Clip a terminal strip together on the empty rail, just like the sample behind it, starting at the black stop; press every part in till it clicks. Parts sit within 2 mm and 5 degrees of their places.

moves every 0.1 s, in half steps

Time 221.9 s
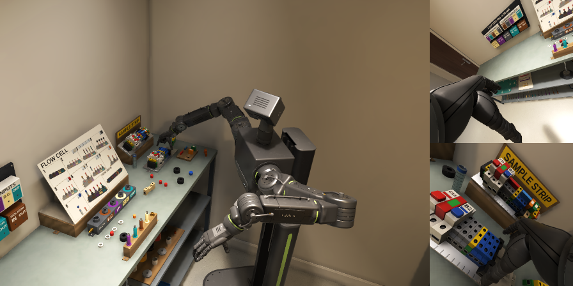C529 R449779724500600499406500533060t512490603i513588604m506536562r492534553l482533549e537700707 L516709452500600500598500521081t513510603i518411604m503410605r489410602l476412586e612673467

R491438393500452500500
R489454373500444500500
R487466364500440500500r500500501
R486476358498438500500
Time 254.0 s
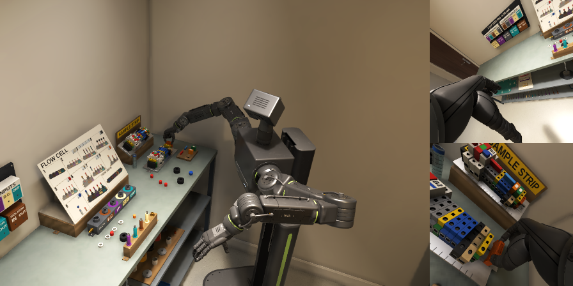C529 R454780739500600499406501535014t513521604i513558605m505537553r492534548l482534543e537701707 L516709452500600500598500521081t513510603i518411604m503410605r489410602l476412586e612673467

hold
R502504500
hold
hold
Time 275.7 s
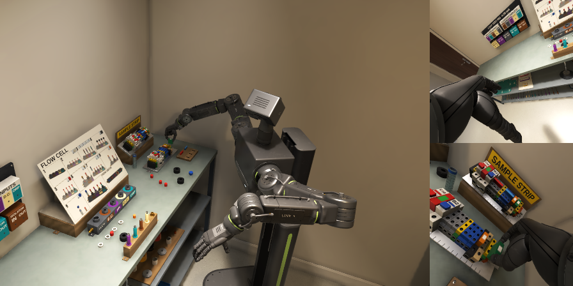C529 R457770731500600499406500535013t513521604i512556605m506537553r492535548l482534544e545695709 L516709452500600500598500521081t513510603i518411604m503410605r489410602l476412586e612673467

R450524487
hold
hold
hold
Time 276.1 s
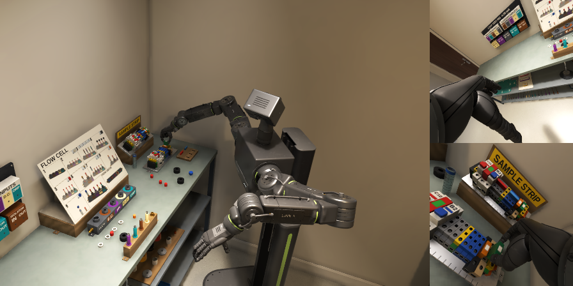C529 R451773730500600500406500535013t513521604i512556605m506537553r492535548l482534544e539698708 L516709452500600500598500521081t513510603i518411604m503410605r489410602l476412586e612673467

hold
hold
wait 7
R504500499500496502500
R505504497498496502500
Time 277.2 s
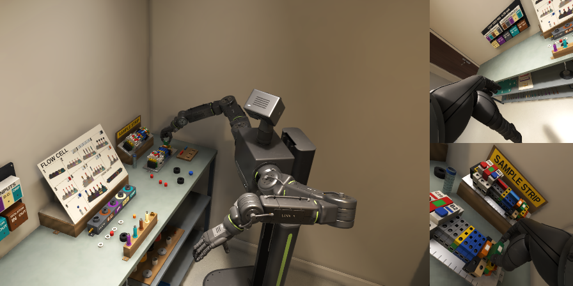C529 R451774730499600500406499534013t513521604i512556605m506537553r492535548l482534544e539698708 L516709452500600500598500521081t513510603i518411604m503410605r489410602l476412586e612673467

R505510497498496502500t503536483r500501499l500501499
R502512498
R502514500
R502514500
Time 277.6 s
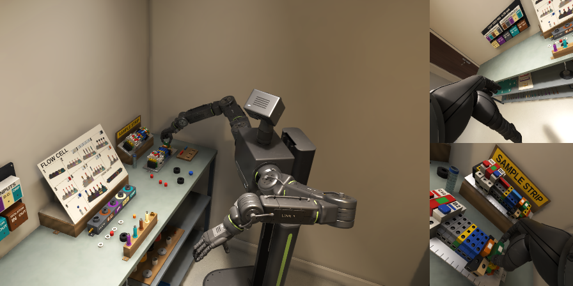C529 R451776729499600499405499533013t512522604i512556605m506537553r492535547l482534543e539698708 L516709452500600500598500521081t513510603i518411604m503410605r489410602l476412586e612673467

R502512500
R502510498
R502508500
R502506500
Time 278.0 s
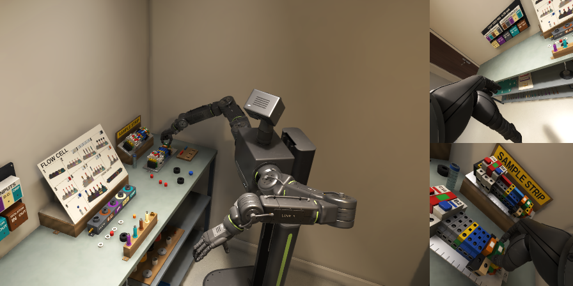C529 R451778729499600499405499533013t512522604i512556605m506537553r492535547l482534543e538699708 L516709452500600500598500521081t513510603i518411604m503410605r489410602l476412586e612673467

R502504500
hold
hold
R502498498500504500500
R500496498500508500500
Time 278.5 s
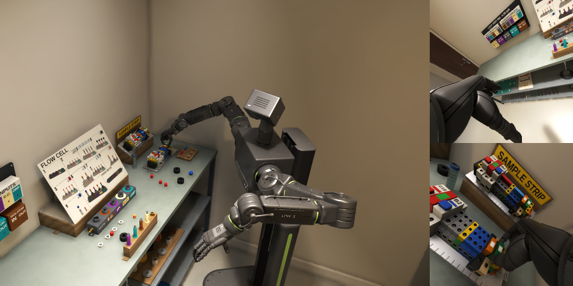C529 R451778729499600499406499533013t512522604i512556605m506537553r492535547l482534543e538699708 L516709452500600500598500521081t513510603i518411604m503410605r489410602l476412586e612673467

R500498498500508500500
R502502500
R502512500
R503524503
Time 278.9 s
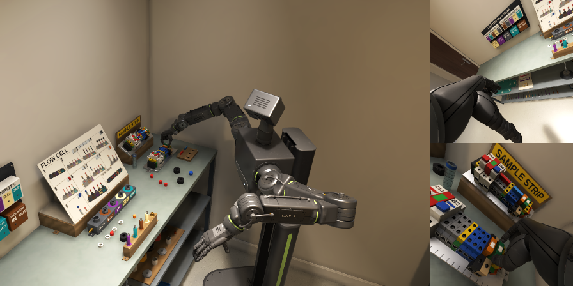C529 R451778729499600499407499536013t511522604i512556605m506537553r492535547l482534543e537699708 L516709452500600500598500521081t513510603i518411604m503410605r489410602l476412586e612673467

R503530503
R503536503
R503540505
R501540504
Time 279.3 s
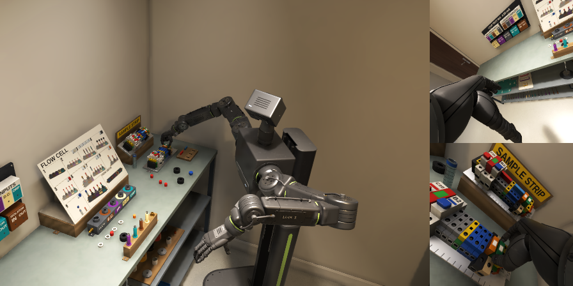C529 R451780729498600499407498536012t511522604i512557605m506537553r492535547l482534543e536700707 L517709451500600500598500521081t513510603i518411604m503410605r489410602l476412586e612673467

R503536505
hold
hold
hold
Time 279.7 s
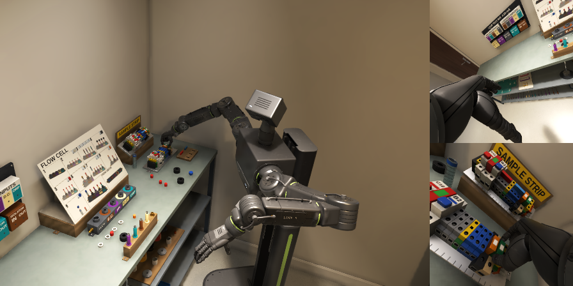C529 R451780729497600499407498536012t511523603i512558605m506537553r492535547l482534543e536700707 L517709451500600500598500521081t513510603i518411604m503410605r489410602l476412586e612673467

R501518504499496496500
R500504502499492496500t504526490i505472489r500501500
R500498502t501509498i501489498r500501500
R500496502498494498500t499500500i500501500r500499500
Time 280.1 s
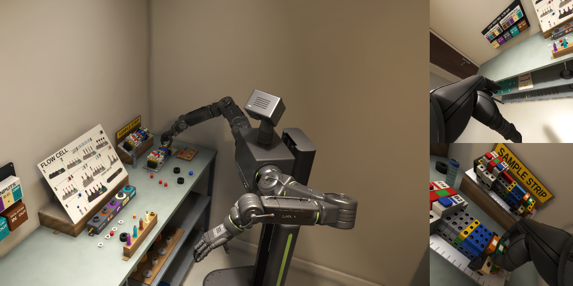C529 R451780729499600499406499534013t512522604i512558605m506537553r492536547l482534543e536700707 L516709452500600500598500521081t513510603i518411604m503410605r489410602l476412586e612673467

Rt499499500r500499500
R502498500500498500500t499499499i500502500
Rt499499499i500502500
Rt500495500i500505500m500500501r500500501l500500501
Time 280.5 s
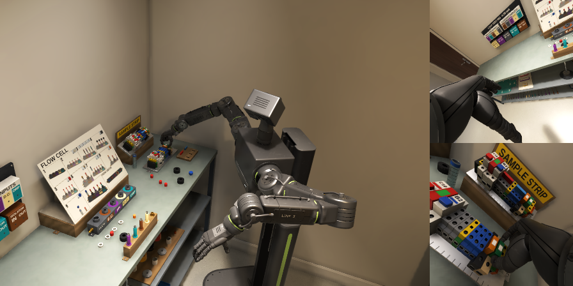C529 R451780729499600499405499533017t511519603i512561605m506537553r492535547l482534543e537700707 L516709452500600500598500521081t513510603i518411604m503410605r489410602l476412586e612673467

Rt500494500i500506500m500499505r500498502l501498502
Rt501495501i500503500m500498506r500499505l500499504
R500492498m500499506r500499504
R500484498m500500505l500500502
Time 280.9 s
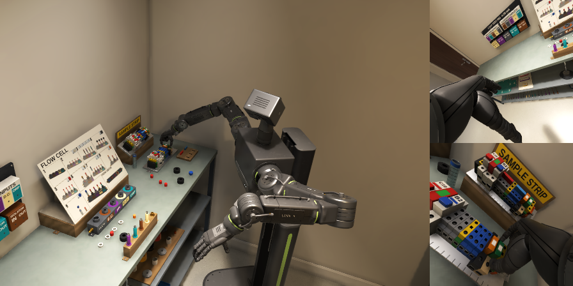C529 R451779729499600499405499532024t512514604i512565605m506536559r492534552l482533547e537700707 L516709452500600500598500521081t513510603i518411604m503410605r489410602l476412586e612673467

R502470498r500500502l500500501
R502458500l500500501
R502452500r500500502l500500501
R502450500r500500503l501500503
